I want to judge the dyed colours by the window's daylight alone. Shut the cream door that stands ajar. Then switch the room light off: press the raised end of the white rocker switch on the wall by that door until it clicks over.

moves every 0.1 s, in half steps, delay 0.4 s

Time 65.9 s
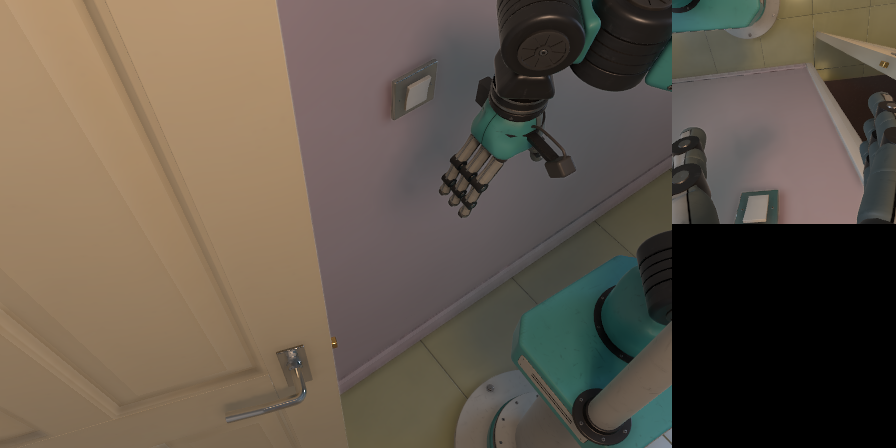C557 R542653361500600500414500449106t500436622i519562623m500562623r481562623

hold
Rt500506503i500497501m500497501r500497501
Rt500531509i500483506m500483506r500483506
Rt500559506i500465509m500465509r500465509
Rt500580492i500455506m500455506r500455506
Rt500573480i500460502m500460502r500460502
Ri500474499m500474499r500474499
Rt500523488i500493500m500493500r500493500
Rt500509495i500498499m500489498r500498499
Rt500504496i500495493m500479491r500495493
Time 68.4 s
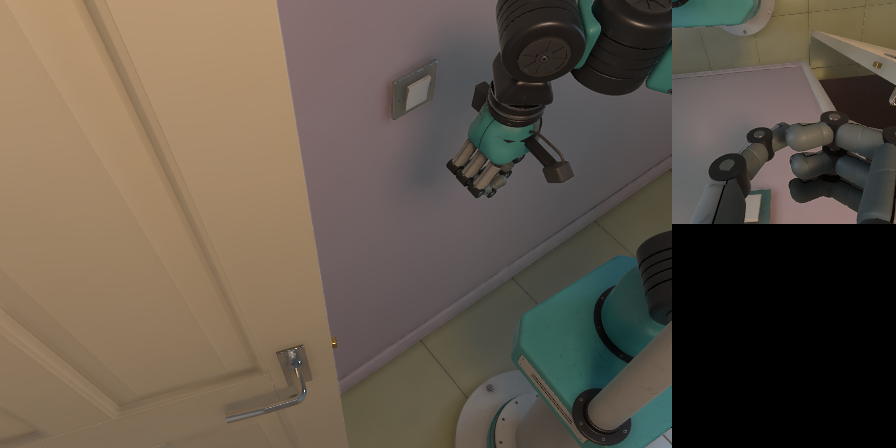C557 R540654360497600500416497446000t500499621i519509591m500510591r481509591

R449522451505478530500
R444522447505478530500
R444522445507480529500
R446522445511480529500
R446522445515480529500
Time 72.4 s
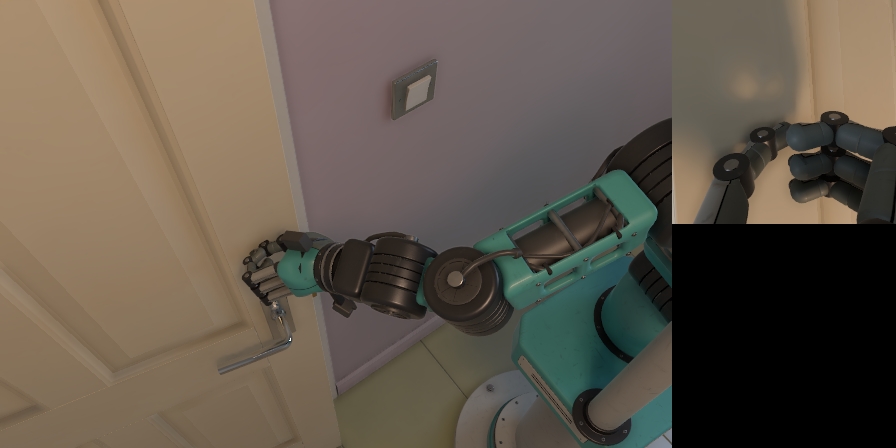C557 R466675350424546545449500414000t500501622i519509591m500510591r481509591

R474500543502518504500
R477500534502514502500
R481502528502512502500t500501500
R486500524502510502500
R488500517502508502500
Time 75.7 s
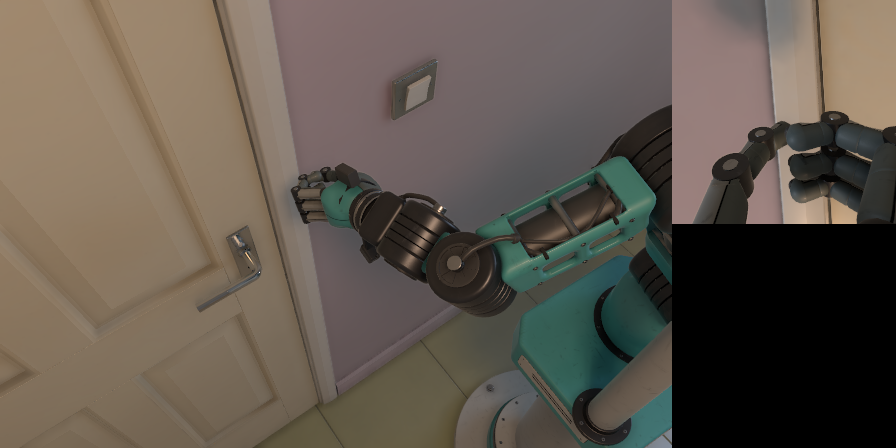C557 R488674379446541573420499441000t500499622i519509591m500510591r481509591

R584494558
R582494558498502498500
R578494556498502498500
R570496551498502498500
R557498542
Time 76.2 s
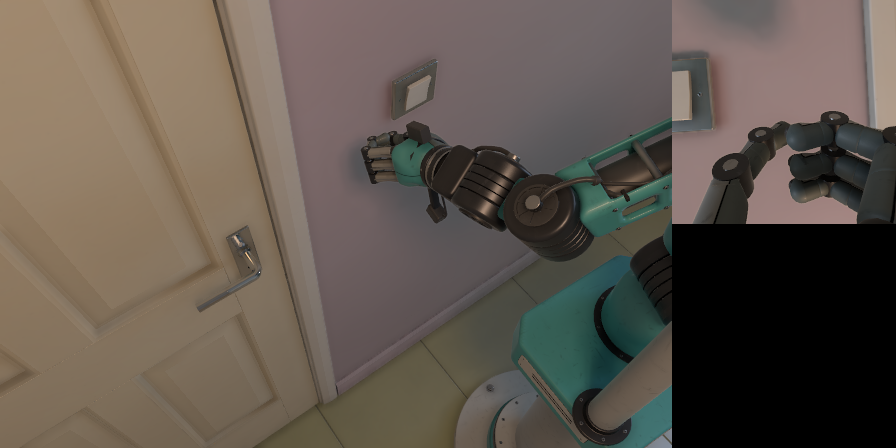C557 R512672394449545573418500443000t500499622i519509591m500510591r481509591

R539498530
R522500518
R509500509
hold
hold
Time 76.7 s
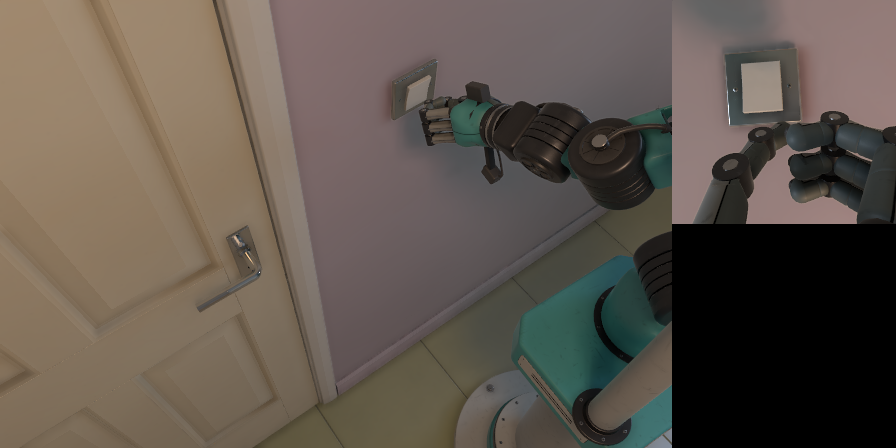C557 R532671408451547573417500444000t500499622i519509591m500510591r481509591

hold
R497506506
R493514513
R486522524
R481528532
R479524534
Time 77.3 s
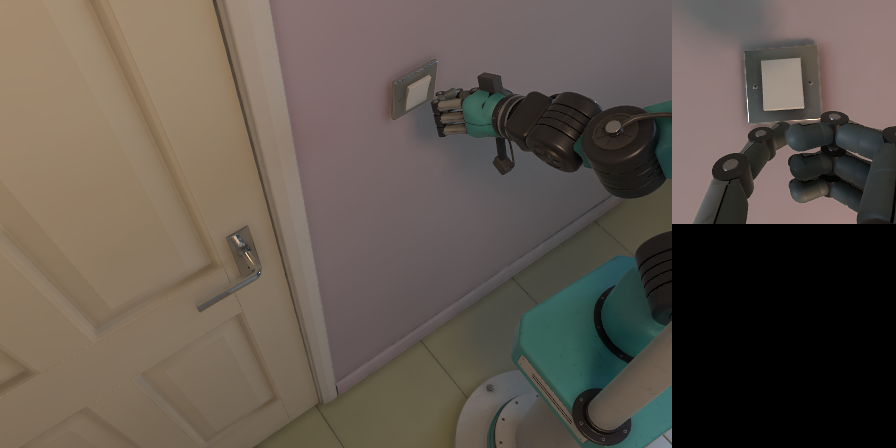C557 R535671411451547573417500444000t500499622i519509591m500510591r481509591

R481516532
R484508524
R488502517
R491502513
R493500513
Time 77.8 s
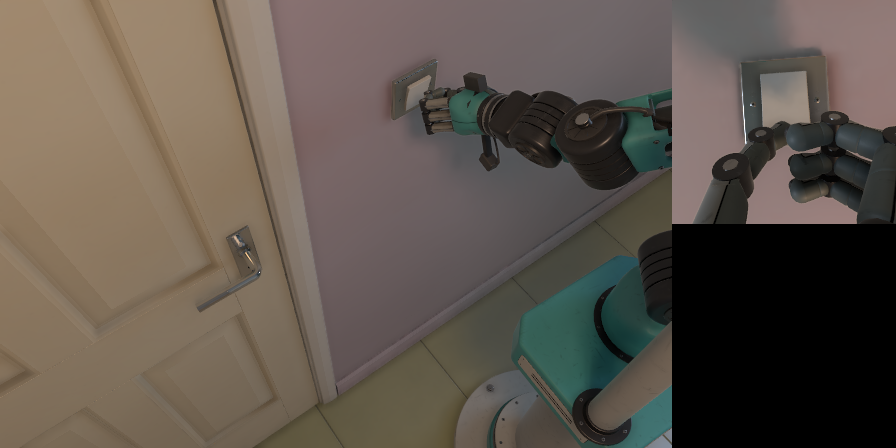C557 R531677418451547573417500445000t500499622i519509591m500510591r481509591

R493498511
R493500509
R495500507
R494500505
hold
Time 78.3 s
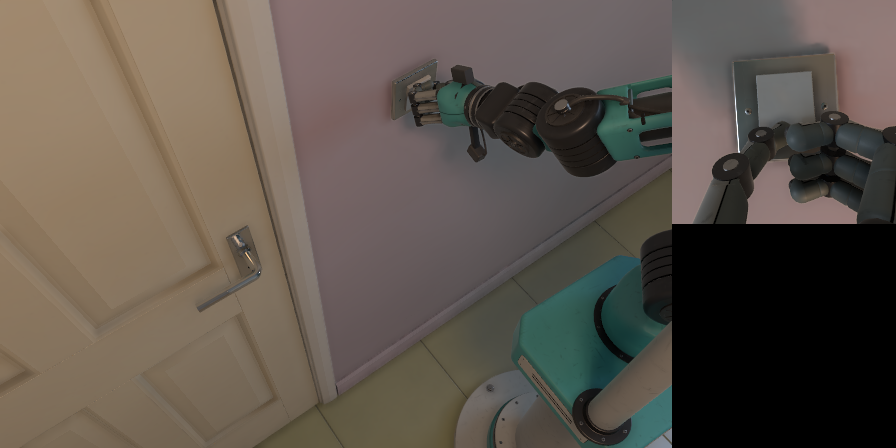C557 R528678423451547573417500445000t500500622i519509591m500510591r481509591

hold
R502500496
R509500485
R525498465
R537492446
R547484431
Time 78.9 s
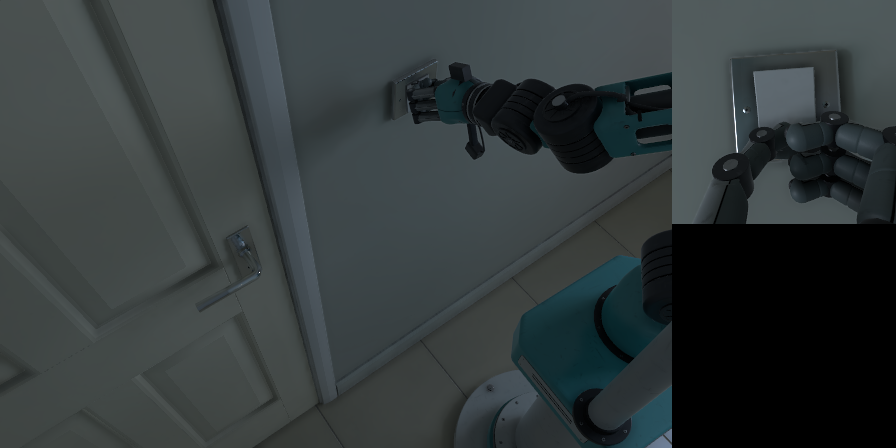C557 R528678423451547573417500444000t500501621i519509591m500510591r481509591

R551480424
R547478429
R538478442
R528484461
R518490476
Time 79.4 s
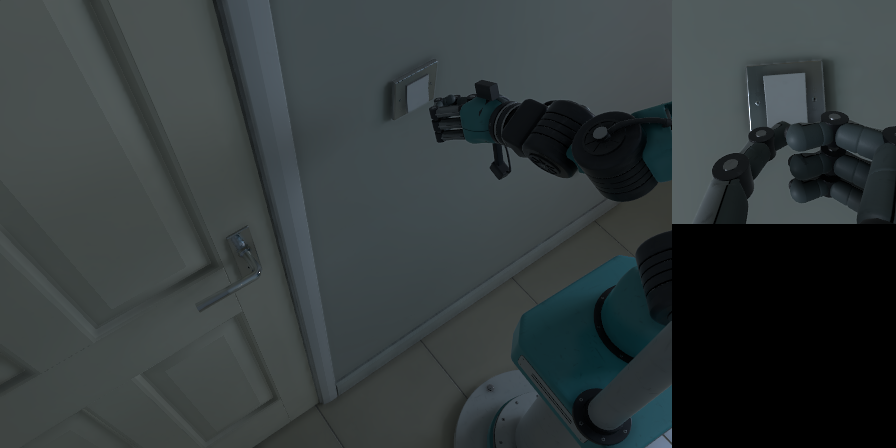C557 R537675410451547573417500444000t500500622i519509591m500510591r481509591

hold
hold
R500500500
hold
hold
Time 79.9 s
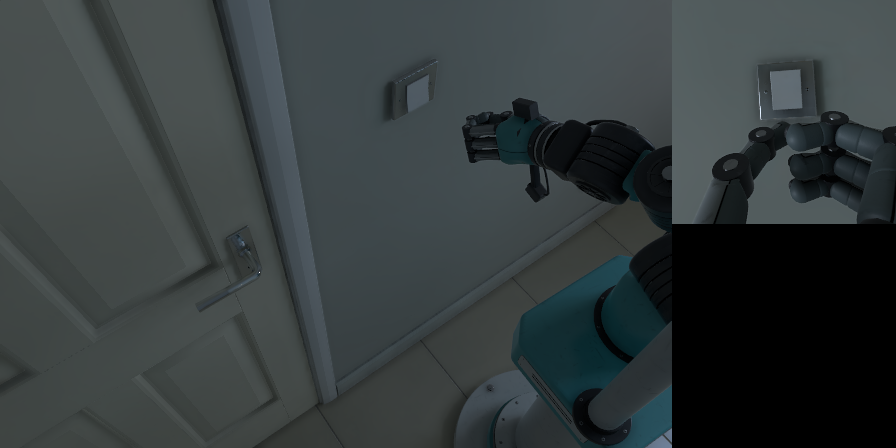C557 R545671398451546573417500444000t500500622i519509591m500510591r481509591

Rt500491503i500503509m500503509r500503509
Rt500470506i500517526m500517526r500517526
Rt500453505i500540532m500539532r500540532
Rt500445497i500547521m500547521r500547521
Rt500458493i500534507m500533507r500534507
hold
Ri500508498m500508498r500508498
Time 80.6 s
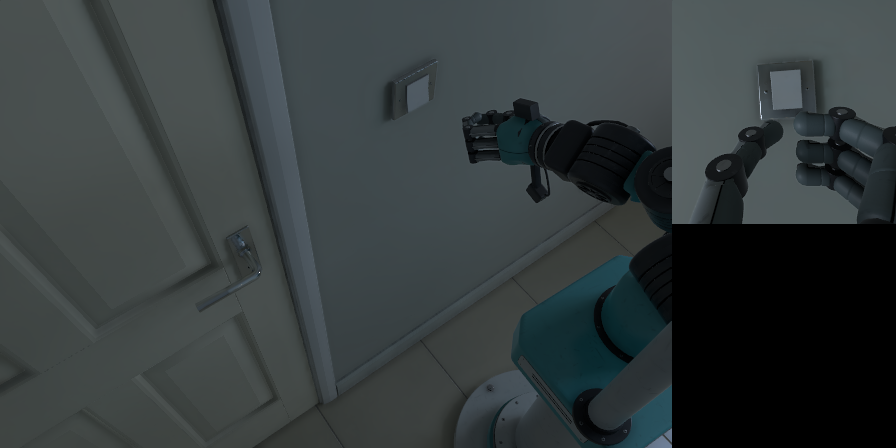C557 R545671398451547574417500444018t500485627i519518610m500518610r481518610

Rm500505499
Ri500503499r500503499
hold
hold
hold
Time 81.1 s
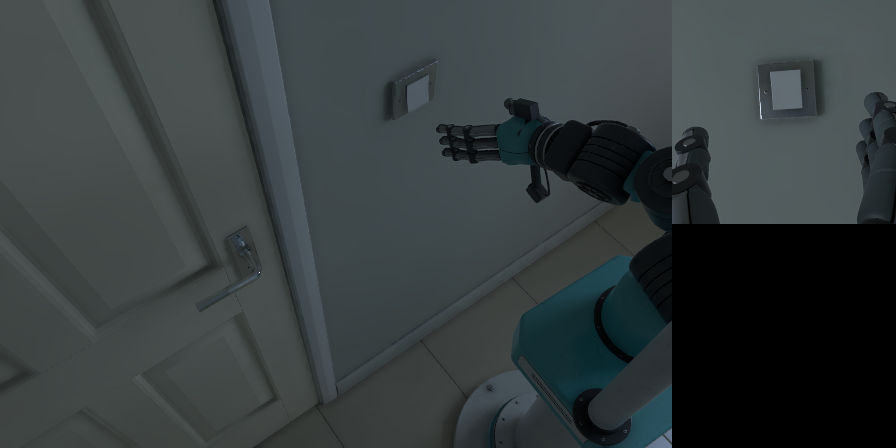C557 R545671398451547574417500444106t500437622i519561624m500561623r481561624

hold
hold
hold
hold
hold
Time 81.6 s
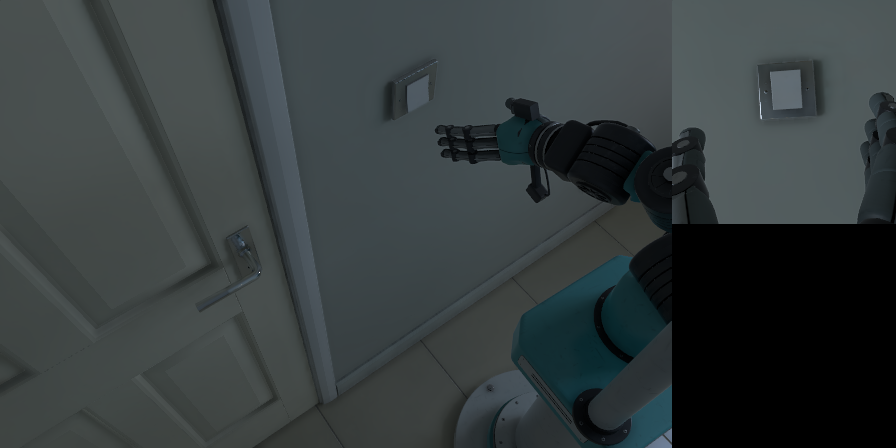C557 R545671398451547574417500444106t500436622i519563623m500563623r481563623

hold
hold
hold
hold
hold
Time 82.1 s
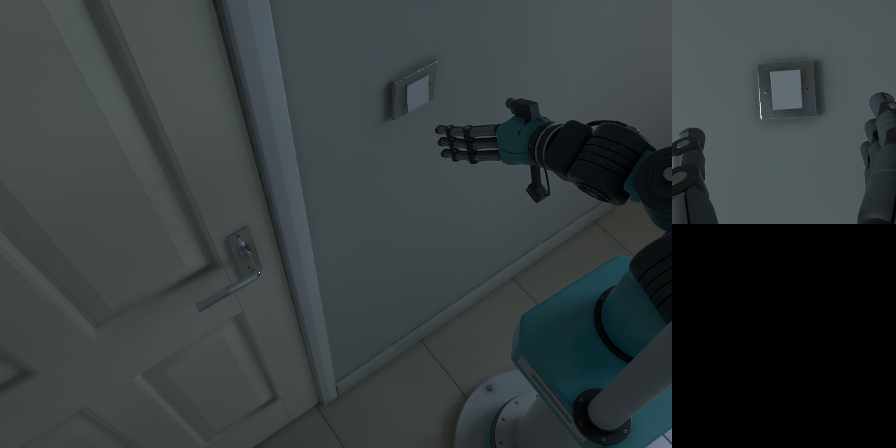C557 R545671398451547574417500444106t500436622i519563623m500563623r481563623

done
